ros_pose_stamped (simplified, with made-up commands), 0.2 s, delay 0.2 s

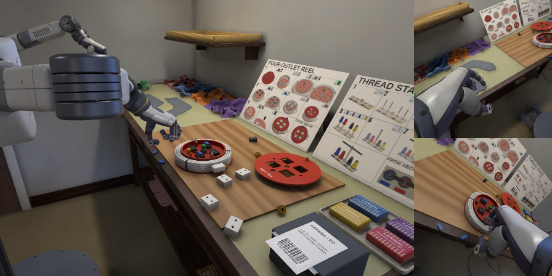R 461 -243 874, 4 0 -100, 98 -21 4, 18, tips 17 24 106, 17 70 108, 7 43 74, -10 41 66, -21 39 60. L 422 359 1030, -10 -36 -93, -97 23 2, 27, tips 15 -14 124, 21 -77 125, 6 -34 76, -9 -32 67, -20 -34 61. Base. Camera 162 -966 1225, 49 78 -39, 85 -53 0
right_pose: {position: {x: 0.4608, y: -0.2431, z: 0.8743}, orientation: {x: 0.779, y: 0.627, z: 0.013, w: 0.013}}
right_gripper: {position: 0.0180}
right_thumb: {thumb_x: 0.0168, thumb_y: 0.0237, thumb_z: 0.1065}
right_index: {index_x: 0.0168, index_y: 0.0699, index_z: 0.1080}
right_middle: {middle_x: 0.0067, middle_y: 0.0435, middle_z: 0.0740}
right_ring: {ring_x: -0.0096, ring_y: 0.0405, ring_z: 0.0659}
right_little: {little_x: -0.0213, little_y: 0.0389, little_z: 0.0598}
left_pose: {position: {x: 0.4221, y: 0.3595, z: 1.0297}, orientation: {x: 0.611, y: -0.769, z: 0.111, w: 0.154}}
left_gripper: {position: 0.0270}
left_thumb: {thumb_x: 0.0151, thumb_y: -0.0136, thumb_z: 0.1244}
left_index: {index_x: 0.0214, index_y: -0.0770, index_z: 0.1248}
left_middle: {middle_x: 0.0056, middle_y: -0.0342, middle_z: 0.0763}
left_ring: {ring_x: -0.0094, ring_y: -0.0325, ring_z: 0.0667}
left_little: {little_x: -0.0201, little_y: -0.0341, little_z: 0.0611}
base: {forward: 0.0000, left: 0.0000, turn_left: 0.000}

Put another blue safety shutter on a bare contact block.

right_pose: {position: {x: 0.4518, y: -0.2417, z: 0.8658}, orientation: {x: 0.870, y: 0.492, z: 0.009, w: 0.016}}
right_gripper: {position: 0.0182}
right_thumb: {thumb_x: 0.0167, thumb_y: 0.0235, thumb_z: 0.1065}
right_index: {index_x: 0.0168, index_y: 0.0700, index_z: 0.1079}
right_middle: {middle_x: 0.0067, middle_y: 0.0434, middle_z: 0.0732}
right_little: {little_x: -0.0212, little_y: 0.0389, little_z: 0.0599}
left_pose: {position: {x: 0.4221, y: 0.3596, z: 1.0298}, orientation: {x: 0.611, y: -0.769, z: 0.112, w: 0.155}}
left_gripper: {position: 0.0269}
left_thumb: {thumb_x: 0.0153, thumb_y: -0.0136, thumb_z: 0.1244}
left_index: {index_x: 0.0214, index_y: -0.0768, index_z: 0.1248}
left_middle: {middle_x: 0.0056, middle_y: -0.0339, middle_z: 0.0765}
left_ring: {ring_x: -0.0089, ring_y: -0.0323, ring_z: 0.0672}
left_little: {little_x: -0.0188, little_y: -0.0338, little_z: 0.0617}
